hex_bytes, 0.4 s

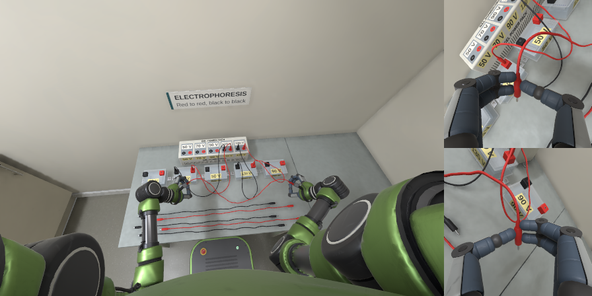R 363 845 335, -30 68 67, 45 -52 73, 6, tips 0 -12 128, 12 11 131, -12 12 130. L -178 818 318, 30 66 69, 57 45 -69, 5, tips 0 11 127, 12 -11 131, -12 -12 131. Base. Camera 1781, 0 84 55, 100 0 0

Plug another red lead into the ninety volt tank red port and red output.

88F9BC8F9652A08A76FFF800800800800800800800800800B276FF9EA98AA5F5D7FFF800800800800800800800800800800800800
